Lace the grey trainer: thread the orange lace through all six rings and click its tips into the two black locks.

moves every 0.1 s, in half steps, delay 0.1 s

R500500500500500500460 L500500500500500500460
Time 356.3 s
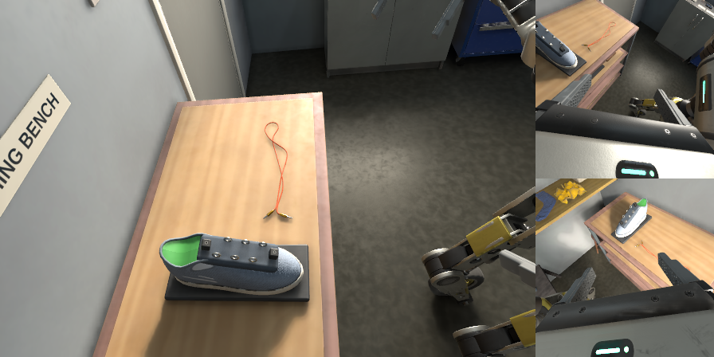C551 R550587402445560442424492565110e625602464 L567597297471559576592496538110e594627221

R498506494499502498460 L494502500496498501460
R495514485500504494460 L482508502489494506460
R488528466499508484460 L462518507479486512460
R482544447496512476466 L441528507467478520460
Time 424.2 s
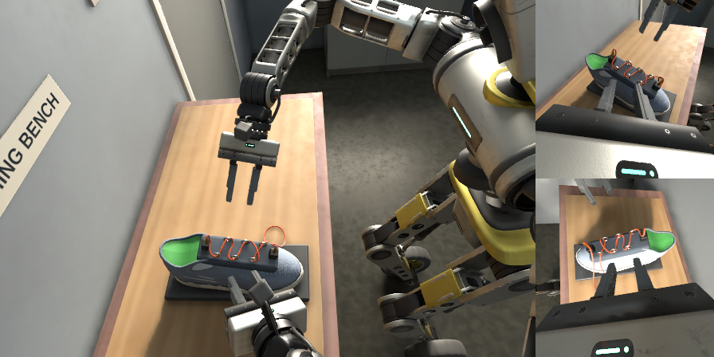C551 R465636343472570434406467505030e513590443 L468638305455544578589529534030e558634239

hold
hold
hold
hold
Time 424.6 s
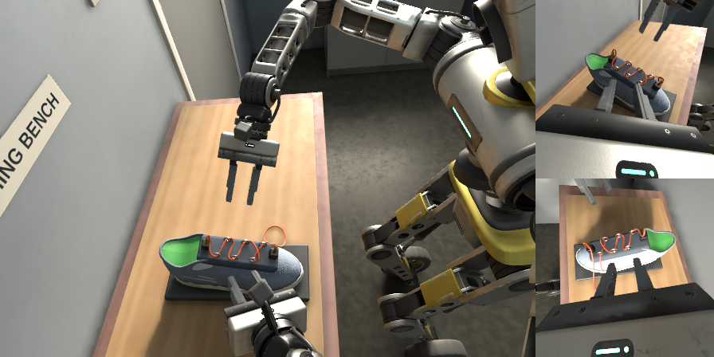C551 R465636343473570434406467505030e513590443 L468638305455544578589529534030e558634239

hold
hold
hold
hold
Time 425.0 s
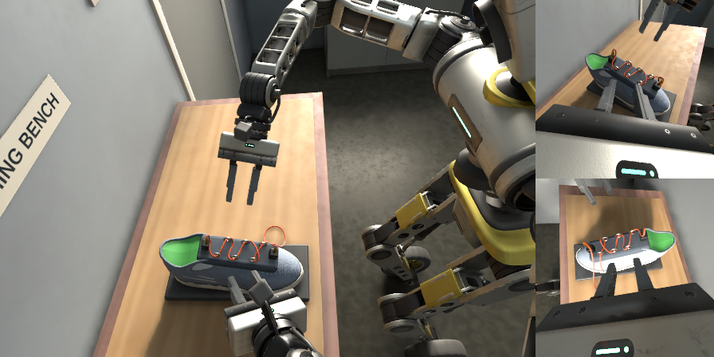C551 R465636343472570434406467505030e513590443 L468638305455544578589529534030e558634239

done
